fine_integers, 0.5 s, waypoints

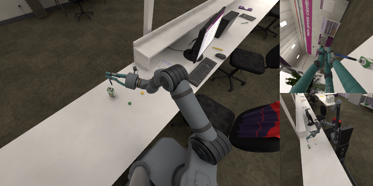R 144 694 282, -48 88 1, 75 42 -51, 12. Base. Head 47 59. Camera -14 219 804, 35 38 -86, 73 -68 0
14360,69352,28236,-11274,-10951,-4196,1187,0,0,0,8192,10302

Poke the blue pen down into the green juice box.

11851,70439,27387,-11113,-11207,-3930,46,-2,3,0,8187,10299
